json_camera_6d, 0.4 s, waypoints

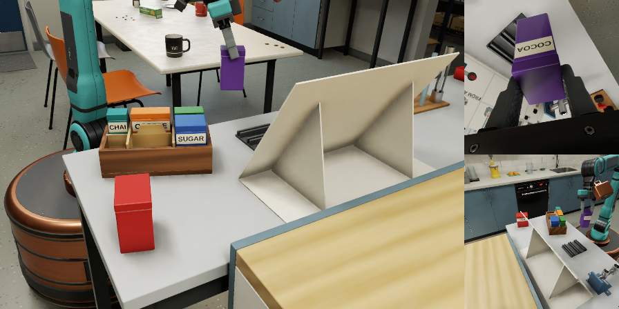R 2 -247 985, 29 82 49, -7 -50 86, 42. Base. Camera 1334, 3 -87 -49
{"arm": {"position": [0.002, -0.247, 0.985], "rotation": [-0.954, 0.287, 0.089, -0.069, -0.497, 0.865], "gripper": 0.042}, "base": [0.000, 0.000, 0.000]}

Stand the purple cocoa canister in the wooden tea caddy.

{"arm": {"position": [-0.065, -0.263, 0.904], "rotation": [-0.856, 0.056, 0.514, 0.445, -0.426, 0.787], "gripper": 0.032}, "base": [0.000, 0.000, 0.000]}
